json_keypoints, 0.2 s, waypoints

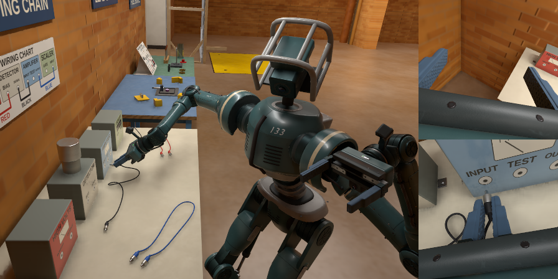R 462 -489 64, 68 -41 -61, -51 -86 1, 12. L 315 393 404, 97 -6 -24, -8 -100 -5, 110. Base. Camera 817 704 755, -51 -75 -43, -84 55 5
{"right": {"points": [379.8, -439.8, 136.8, 469.7, -475.0, 63.8, 453.7, -502.3, 64.1]}, "left": {"points": [198.6, 400.7, 433.9, 309.8, 328.4, 401.5, 319.7, 457.9, 407.5]}, "base": [0.0, 0.0, 0.000]}

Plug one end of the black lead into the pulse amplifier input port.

{"right": {"points": [379.7, -440.0, 136.9, 466.7, -479.8, 63.9, 456.6, -497.4, 64.1]}, "left": {"points": [198.7, 400.6, 433.8, 309.9, 328.3, 401.4, 319.8, 457.8, 407.4]}, "base": [-0.1, -0.1, 0.000]}
